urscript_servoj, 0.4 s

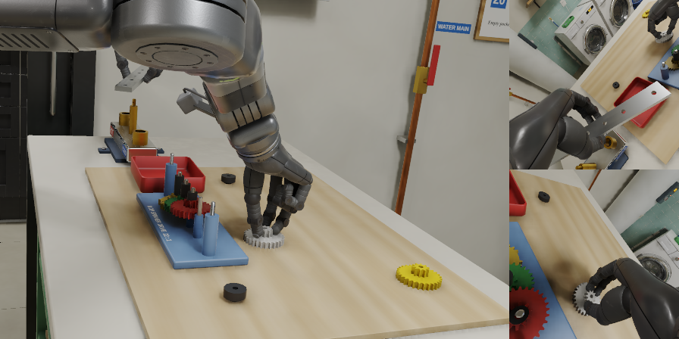R joints 100 30 -116 96 64 -40 54, 538 -63 33, -1 0 -100, 87 49 -1, 14, tips 15 33 124, 25 62 126, 6 62 125, -10 42 56, -22 42 51. L joints 131 81 -119 120 87 -60 21, 424 322 182, 0 0 -100, -94 35 0, 23, tips 15 -28 124, 24 -65 126, 6 -66 125, -10 -43 56, -22 -42 51. Torso joints 294. Base. Camera 194 -827 355, 37 89 -28, 93 -36 10
servoj([1.7444, 0.5217, -2.0245, 1.6752, 1.1103, -0.6979, 0.9339]) # right
rq_move(217) # right
set_thumb([0.015, 0.033, 0.124]) # right
set_index([0.025, 0.062, 0.126]) # right
set_middle([0.006, 0.062, 0.125]) # right
set_ring([-0.010, 0.042, 0.056]) # right
set_little([-0.022, 0.042, 0.051]) # right
servoj([2.2840, 1.4077, -2.0830, 2.1028, 1.5150, -1.0420, 0.3711]) # left
rq_move(195) # left
set_thumb([0.015, -0.028, 0.124]) # left
set_index([0.024, -0.065, 0.126]) # left
set_middle([0.006, -0.066, 0.125]) # left
set_ring([-0.010, -0.043, 0.056]) # left
set_little([-0.022, -0.042, 0.051]) # left
set_torso([0.294])
set_base([0.000, 0.000, 0.0000])

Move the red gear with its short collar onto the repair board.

servoj([1.8367, 0.5462, -1.9852, 1.7300, 1.2174, -0.7686, 0.8873]) # right
rq_move(144) # right
set_thumb([0.015, 0.018, 0.124]) # right
set_index([0.024, 0.075, 0.126]) # right
set_middle([0.006, 0.075, 0.125]) # right
set_ring([-0.010, 0.040, 0.063]) # right
set_little([-0.021, 0.039, 0.057]) # right
servoj([2.2841, 1.4086, -2.0829, 2.1036, 1.5148, -1.0424, 0.3711]) # left
rq_move(235) # left
set_thumb([0.018, -0.049, 0.117]) # left
set_index([0.022, -0.053, 0.122]) # left
set_middle([0.006, -0.057, 0.121]) # left
set_ring([-0.011, -0.044, 0.056]) # left
set_base([0.000, 0.000, -0.0001])
